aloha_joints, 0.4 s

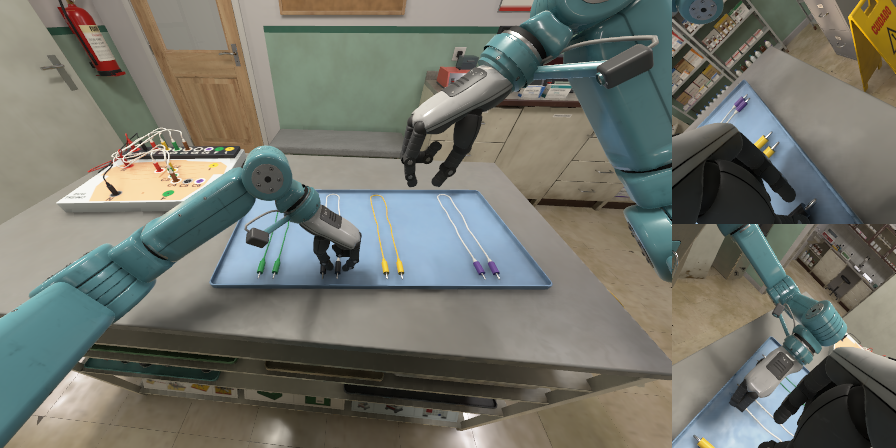R joints 97 33 -44 92 106 -101 -25, 491 -133 214, -2 -1 -100, 0 100 -1, 11, tips 15 29 125, 15 65 126, 6 44 74. L joints 77 21 -57 101 83 -81 -23, 469 -4 28, 0 0 -100, 7 100 0, 6, tips 15 -31 124, 16 -62 125, 7 -43 74. Torso joints 193. Base. Head 0 43. Camera 201 0 391, 73 0 -68, 0 -100 0
[1.345, 0.370, -0.996, 1.770, 1.453, -1.422, -0.409, 0.07, 0.015, -0.031, 0.124, 0.016, -0.062, 0.125, 0.007, -0.043, 0.074, 1.701, 0.583, -0.771, 1.611, 1.857, -1.758, -0.433, 0.11, 0.015, 0.029, 0.125, 0.015, 0.065, 0.126, 0.006, 0.044, 0.074, 0.193, 0.000, 0.000, 0.000, 0.001, 0.751]

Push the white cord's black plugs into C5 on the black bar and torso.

[1.325, 0.375, -1.003, 1.772, 1.440, -1.408, -0.420, 0.07, 0.015, -0.031, 0.124, 0.015, -0.063, 0.126, 0.006, -0.043, 0.074, 1.701, 0.582, -0.771, 1.610, 1.857, -1.758, -0.433, 0.11, 0.015, 0.029, 0.125, 0.015, 0.066, 0.126, 0.006, 0.044, 0.075, 0.193, 0.000, 0.000, 0.000, 0.003, 0.749]
